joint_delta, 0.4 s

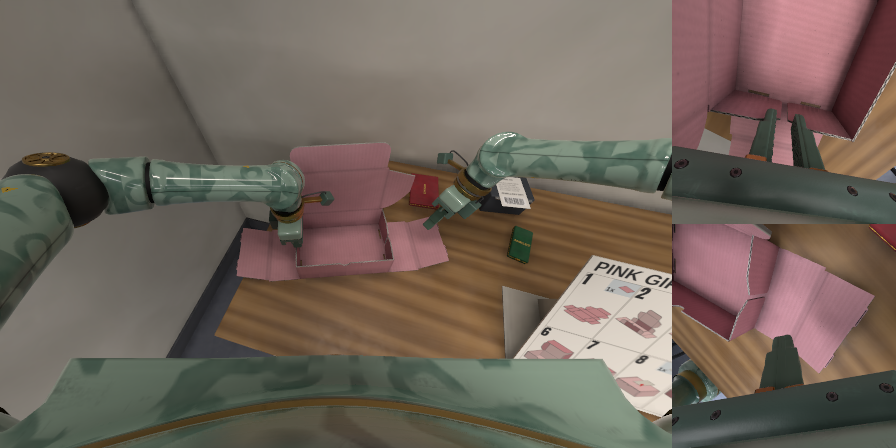R joints 87 48 -114 91 126 -62 7, 444 -228 920, -10 36 -93, 62 -70 -34, 0. L joints 74 26 -102 93 93 -83 12, 425 99 878, 2 -1 -100, -100 -9 -1, 19. Torso joints 413. Base. Head 0 57. Camera 109 0 1437, 54 0 -84, 0 -100 0

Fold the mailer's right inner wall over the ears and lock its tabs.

R457490489296664448538500 L489496498484493509488505 T498 B500500500 E501500
